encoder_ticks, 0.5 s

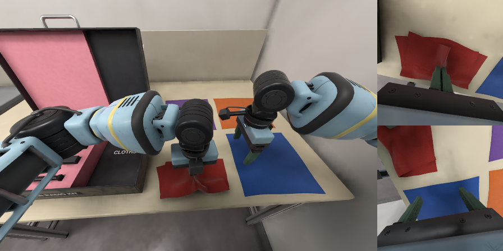R joints 116 43 -78 115 90 -99 -21, 461 -177 73, -1 1 -100, 100 6 -1, 90. L joints 114 12 -82 111 85 -98 105, 393 -14 45, 0 0 -100, 13 -99 0, 2. Torso joints 338. Base. Head 0 45. Camera 218 0 421, 71 0 -71, 0 -100 0
3370,2536,1165,3358,3076,918,1806,90,3347,2186,1114,3309,3017,930,3245,2,338,0,0,2048,2048,2561

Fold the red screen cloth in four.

3370,2536,1165,3358,3076,918,1806,90,3324,2188,1091,3311,2981,948,3242,1,338,0,0,2048,2048,2561
